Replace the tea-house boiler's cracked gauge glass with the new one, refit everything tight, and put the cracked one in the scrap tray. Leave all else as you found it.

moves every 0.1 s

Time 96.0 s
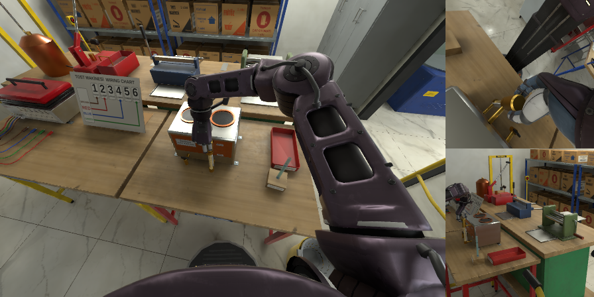C551 R485605343502595531493531405032t513517605i521561606m505562606r492536547l482535543e534536317

R497500500500561499500t500495500i499506500m500505500r500499503l500499501
R497500500499563500500t500497500m500503500r500498504l500498505e523501500
R498499501500563501500t500499500i500501500r500499506l500499504e528504500
R498499501500562501500r500499504
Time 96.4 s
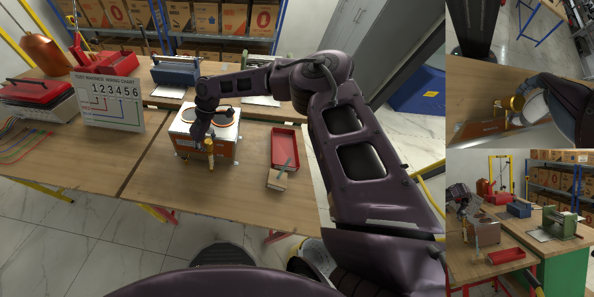C551 R485606343525595519424532443042t513512605i520567606m505566606r492534551l482533546e542535316

R498499501500563500500m500499500l500500501e518492497
R499499501500563500500i500499500r500500502l500500501e513487496
R498499501500564501500r500500502
R500500502500562501500r500500502l501499503
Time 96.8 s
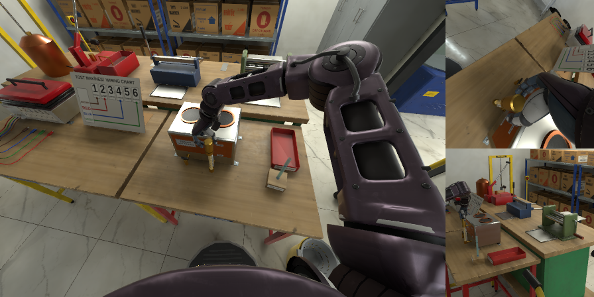C551 R485606343531595496406532512041t513512605i520566606m505566606r492534553l482533547e547530315

R500499501500561500500
R501499500500558500500e489482494
R501499500500559500500e500503501
R502500501500562500500e507520507
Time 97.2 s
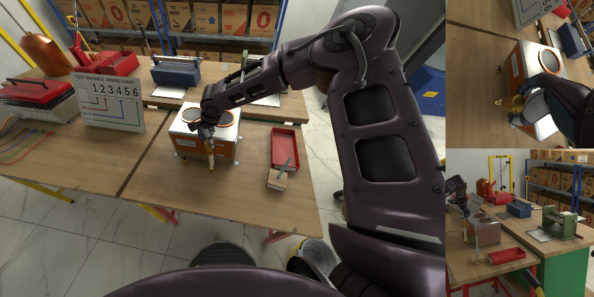C551 R485606343515595472454532583041t513512605i520566606m505565606r492533555l482532550e543523313

R502500501501563500500e501523508
R502500500501564500500
R501499498500563500500
R501499497500563500500t500505500i500494500m500494500e474493498
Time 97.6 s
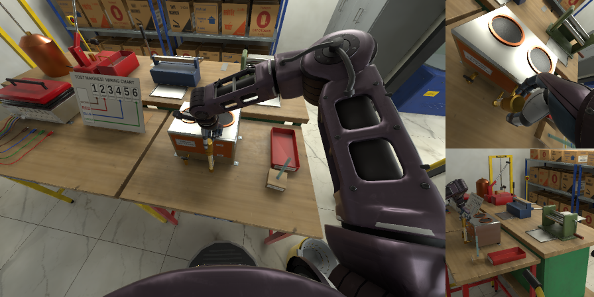C551 R485605343488595471535531588041t513512605i520566606m505565606r492533555l482532550e541528315

R501500496500563500500t500504500i500495500m500496500
R501500497500561499500t500507499i499496499m500496499l500501499e471492496
R500500497500540499500t500505500i500493500m500494500l500501500
R499499499500518499500t499500500m500499500
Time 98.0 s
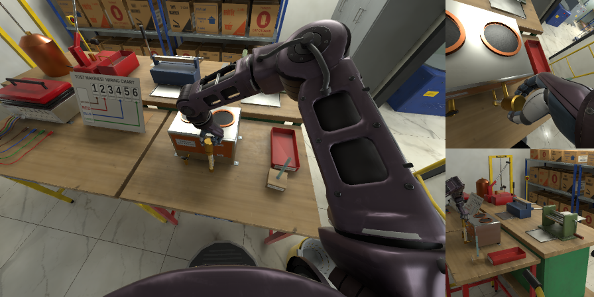C551 R485606343472595487587531539031t512517604i520560605m505561606r492533555l482533549e531526313

Rt500501500i500499500
Rt502508498i499498498m500496498r500500499l500500499
Rt503515497i499496498m500494498r500500497l500500498
Rt502511498i499496499m500495498
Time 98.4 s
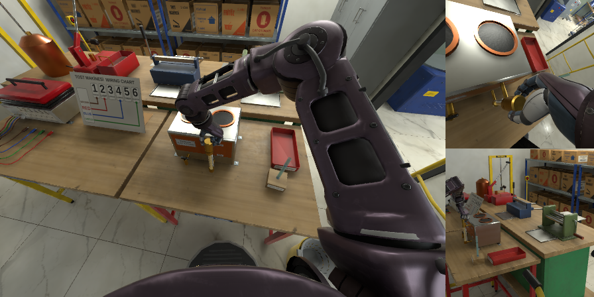C551 R485606343472595488588531536030t512518604i520560605m505560605r492534555l482533549e530526314

R500499499500497500500t502511498i499494499m500494498l501500498e500497499
R499499500500478500500m500493498r500500498l501500498e506496499
R498499500500455500500r500500498
R497499500500440501500t501512498r500500498l500500498
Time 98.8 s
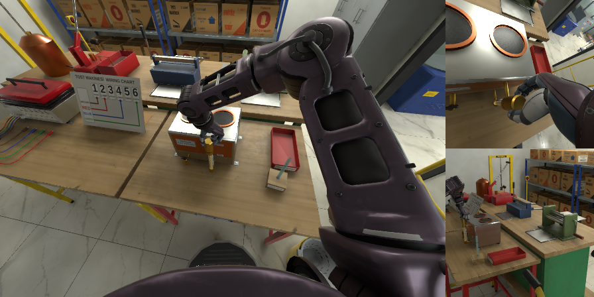C551 R485606343477595480574530560029t514518604i520559605m505560605r492533551l483533547e533525313

R497499500500437501500r500500498l500500498e530507503
R497499499500437500500t500513497i499493499m500493498r500500498e534517505
R496499499501437500500t499513497l500500498
R496499498500436500500m500492498r499501499
